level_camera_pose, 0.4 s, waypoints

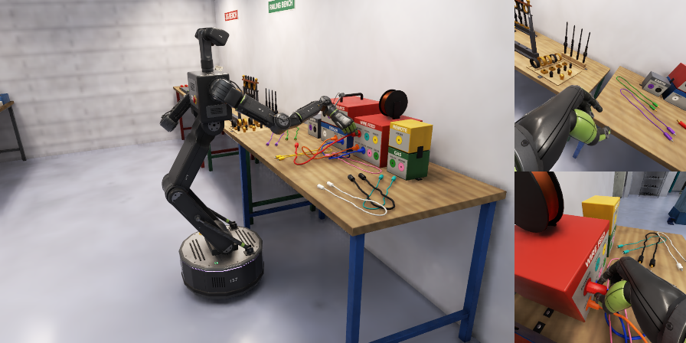R 488 513 1931, 54 82 20, 35 0 -94, 5, tips 11 35 122, 15 65 125, 6 45 62, -10 43 56, -22 42 51. L -283 487 2490, 72 58 -38, -47 1 -88, 19, tips 14 -23 124, 15 -71 125, 6 -43 74, -10 -40 66, -21 -39 59. Base. Camera 1457, -2 34 94, 100 5 0
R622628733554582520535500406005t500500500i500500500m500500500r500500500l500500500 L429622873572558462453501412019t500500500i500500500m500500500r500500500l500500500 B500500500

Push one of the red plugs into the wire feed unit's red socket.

R624628735553582522537501407000t508535482i508460479m500499501 L430622873572558461452500412020i500499500
